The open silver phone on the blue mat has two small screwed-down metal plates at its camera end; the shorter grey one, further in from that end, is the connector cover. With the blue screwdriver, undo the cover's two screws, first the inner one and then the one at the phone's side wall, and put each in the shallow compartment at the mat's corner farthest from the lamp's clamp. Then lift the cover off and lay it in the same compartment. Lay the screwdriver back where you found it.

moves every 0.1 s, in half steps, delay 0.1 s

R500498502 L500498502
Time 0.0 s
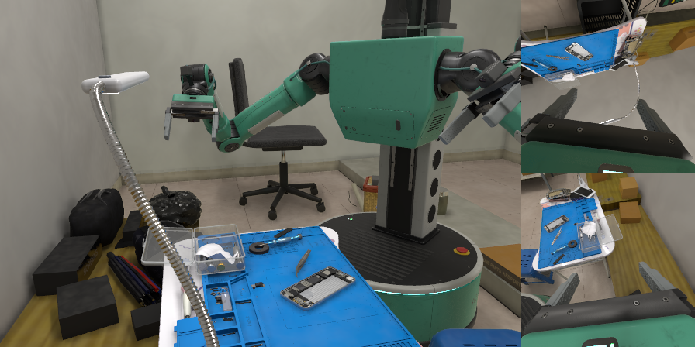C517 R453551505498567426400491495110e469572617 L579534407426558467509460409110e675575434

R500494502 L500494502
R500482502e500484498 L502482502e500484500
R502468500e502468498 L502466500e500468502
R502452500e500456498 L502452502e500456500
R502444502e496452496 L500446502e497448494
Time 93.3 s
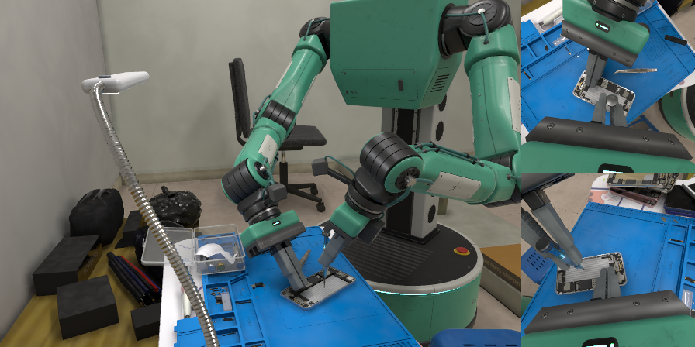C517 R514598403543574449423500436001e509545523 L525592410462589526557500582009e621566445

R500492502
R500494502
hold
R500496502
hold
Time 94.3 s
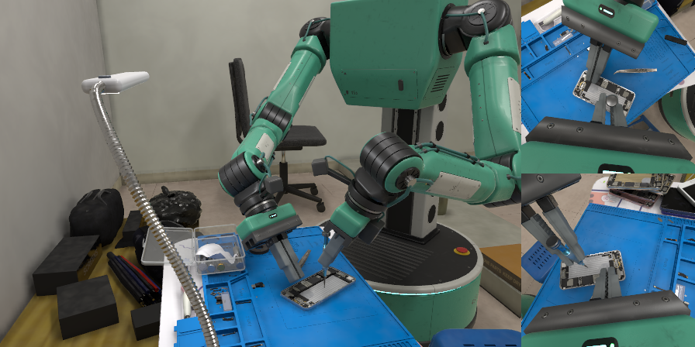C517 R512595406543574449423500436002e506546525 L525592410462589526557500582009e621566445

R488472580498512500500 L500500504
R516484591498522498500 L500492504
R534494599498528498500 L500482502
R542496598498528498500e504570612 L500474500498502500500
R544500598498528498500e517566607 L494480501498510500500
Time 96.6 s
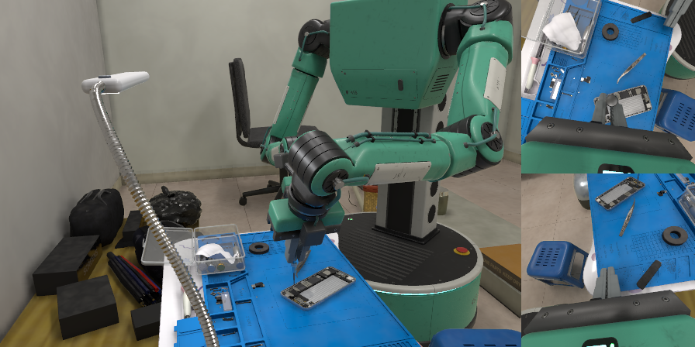C517 R529599467512571430401500483001e513583596 L512589410488589543597500526009e596545436

hold
hold
R502502498
R499506494
R499506494
R500506496
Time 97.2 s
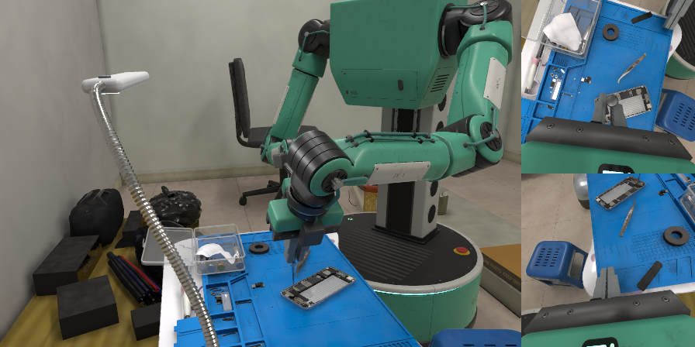C517 R528600466512571430401500483001e513583595 L511589410488589543597500526009e596545436

hold
hold
hold
R500498502500500500510
hold
hold
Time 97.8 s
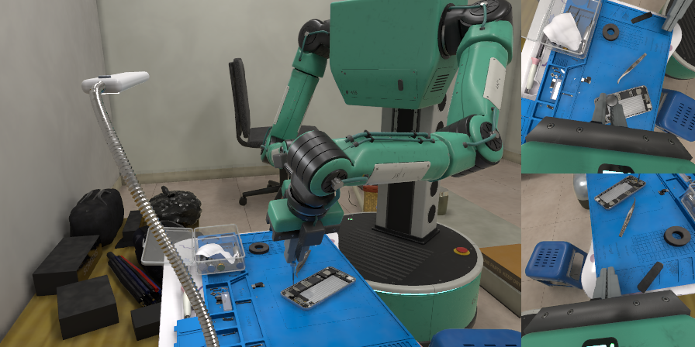C517 R529601466512571430401500483001e513583595 L511589410488589543597500526009e596545436

hold
hold
hold
R502488500
R500472502
R492454505
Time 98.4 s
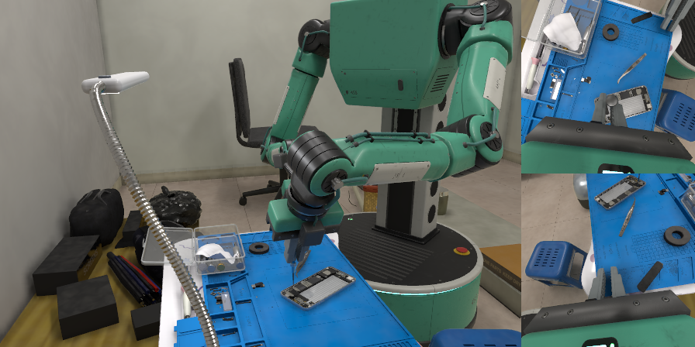C517 R529600466512571430401500483011e513583595 L511589410488589543597500526009e596545436

R481444512
R458448524500498500500
R434460539500496500500
R419470549502496500500
R415472551502496500500
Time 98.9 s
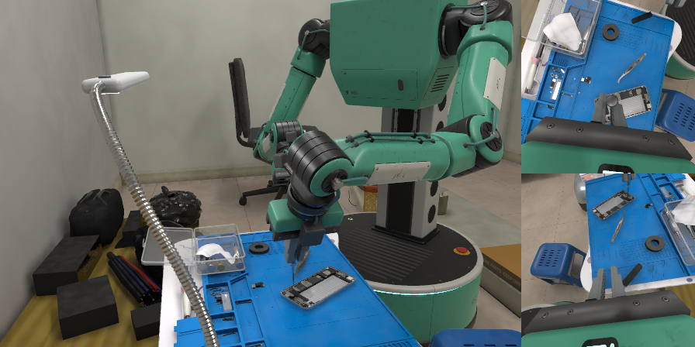C517 R520588471513571431402500482011e505579597 L511589410488589543597500526009e596545436

R415474549 L502500502
R417476549500496500500 L502502502
R423476548500496500500 L502504502
R430478543500496500500e466468542 L500504500
R447482532 L500504500
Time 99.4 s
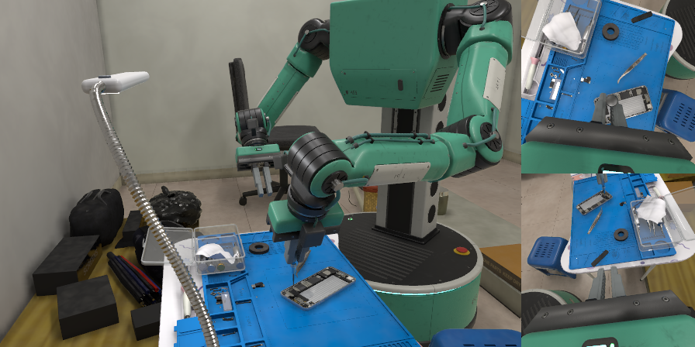C517 R499582483515572432402500479011e491569611 L512590410488589543597500526009e596546436

R468490519
R485494508500500502500 L502500502
hold
hold
hold
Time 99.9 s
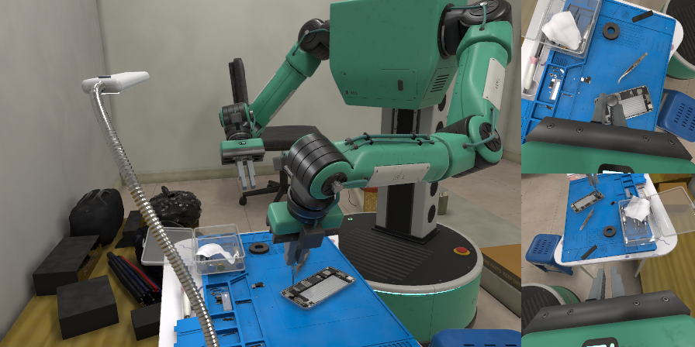C517 R490580488515572432403500478011e487565615 L511590410488590543597500526009e596546436

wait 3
R504500500
hold
R502498500
hold
L502500502500498500500
L502500502500490500500
L502500500502478500500
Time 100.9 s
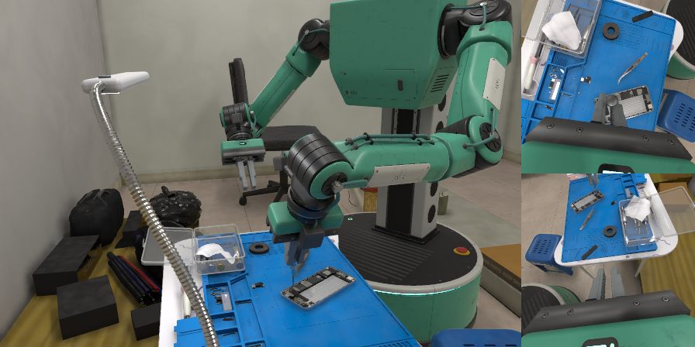C517 R491580488515572432403500478011e487566615 L511590410488589543597500526009e596546436

L502500500502464500500
L502500500500454500500
L502500502500444500500
L500500502500440500500
L500500502500442500500
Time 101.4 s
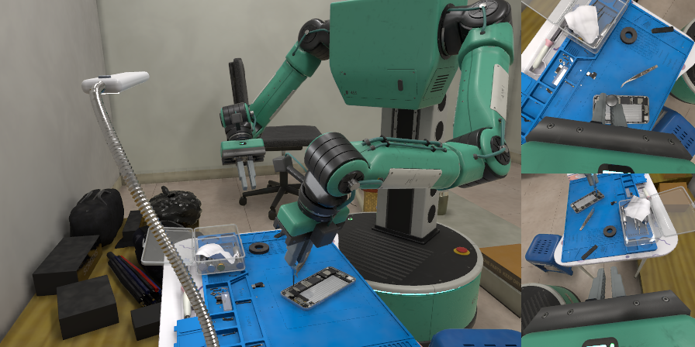C517 R491580488515572432403500478011e487566615 L511590410474589537583500556009e603553438

L500500502500446500500
L502500500502456502500
L502500500502468502500
L502500500500484500500
hold
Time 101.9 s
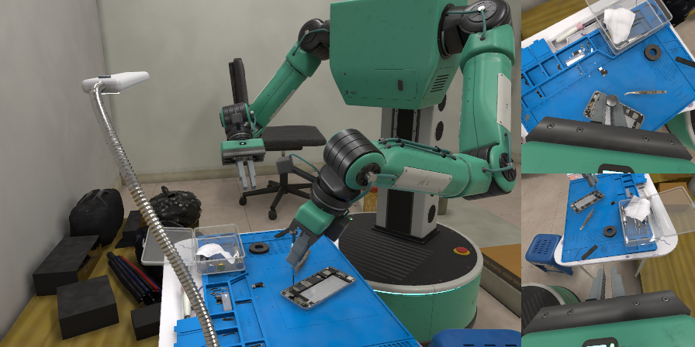C517 R491580488515572432403500478011e487566615 L511590410461589524552500585009e610562443

hold
L500506502
L502510502
L502516504
L503522506500498498500
L503522506502488498500
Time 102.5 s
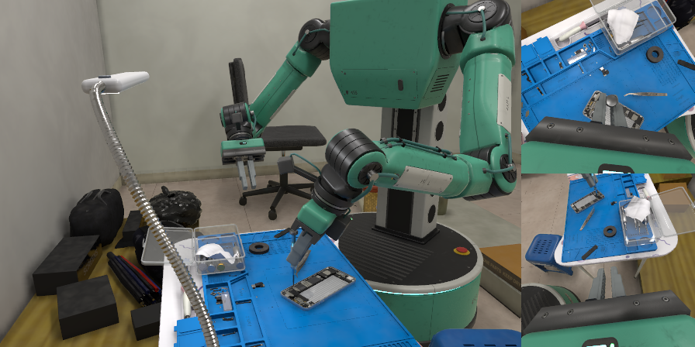C517 R491580488515572432403500478011e487566615 L511590410460589522550501587009e611562444

L502522504502478498500
L502522504502464498500
L502522504502454498500
L502522504504458498500
L502522504504470496500e497520528
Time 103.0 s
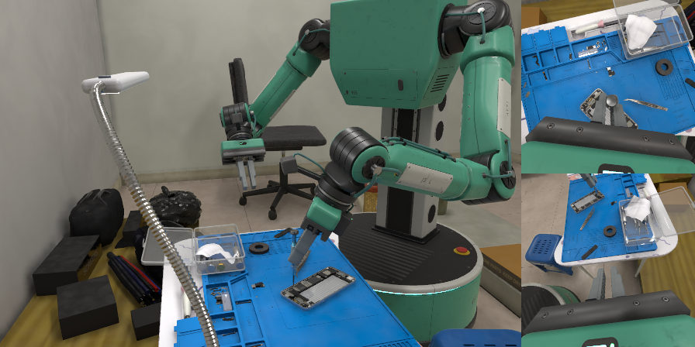C517 R491580488515572432403500478011e487566615 L512590410454588510524502597009e613566448

L502522504502484496500e494512521
Le497506510
L502522504
hold
hold
L500512502
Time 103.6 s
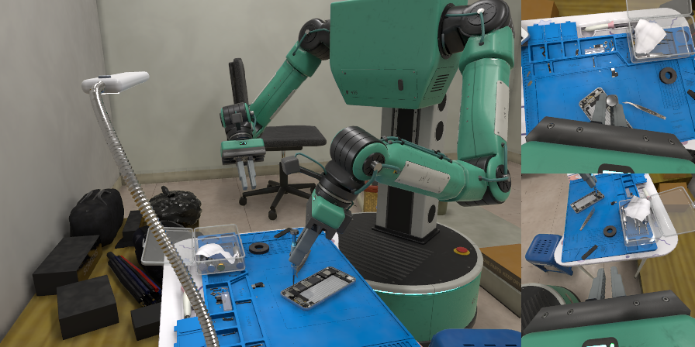C517 R491580488515572432403500478011e487566615 L511590410454588505514502599009e613569451

L498502500504498496500
L498500500504490496500
L500500500502480498500
L502500500500470500500
L502500502500460502500
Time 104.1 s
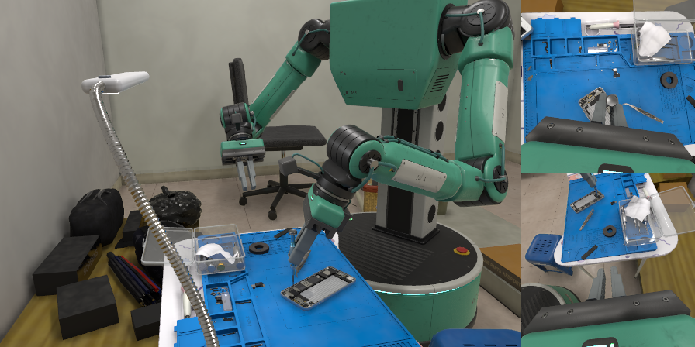C517 R491580488515572432403500478011e487566615 L511590410455589502504500600009e612569452

L500500502500456500500
L500500502500456500500
L500500500500464500500
L500500502500472500500
L500500500
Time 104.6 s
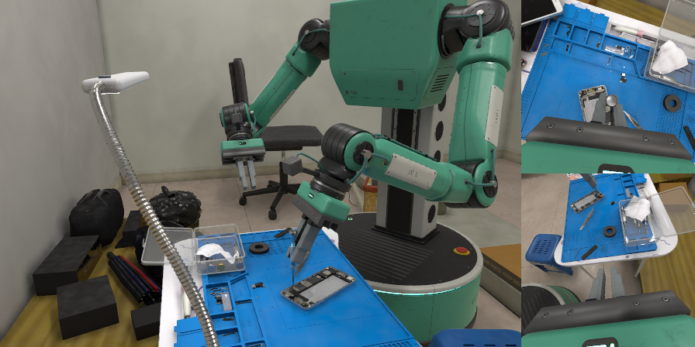C517 R491580488515572432403500478011e487566615 L511590410457589486470500595009e611573458

hold
L502500500500500500500
hold
hold
L502500500500488500500
